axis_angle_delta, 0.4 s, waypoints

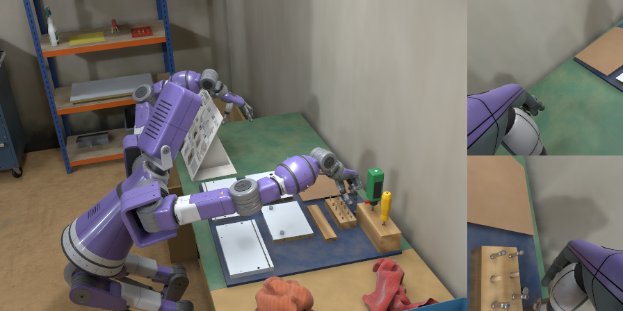R 795 -202 919, 25 -36 -90, 76 65 -6, 11, tips 15 29 124, 15 65 125, 6 44 74, -10 41 66. L 503 364 1013, 0 0 -100, -100 1 0, 96, tips 15 12 123, 21 -106 124, 4 -106 125, -13 -107 122. Base. Camera 136 -1660 1999, 14 86 -49, 98 -20 -6

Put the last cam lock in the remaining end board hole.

right position: 1.1 -0.2 -4.9; rotation: -0.37 -0.93 -0.04 0.4; gripper: 1.1; thumb: 0.0 0.0 0.0; index: 0.0 0.0 0.0; middle: 0.0 0.0 0.0; ring: 0.0 0.0 0.0
left position: 0.0 0.0 0.0
base: 0.0 0.0 0.0
